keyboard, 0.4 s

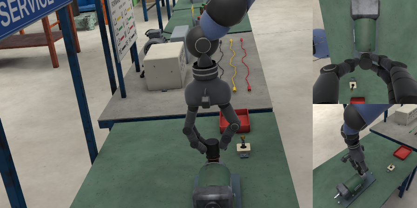R 71 516 991, 0 100 0, -98 0 21, 28, tips 0 -26 176, 15 24 179, -15 25 178. Base. Camera 667, -5 37 93, 99 14 0

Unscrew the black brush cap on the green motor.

> f2 s2 e24 z14 thumb 0 -7 1 index 0 8 0 middle 0 7 0
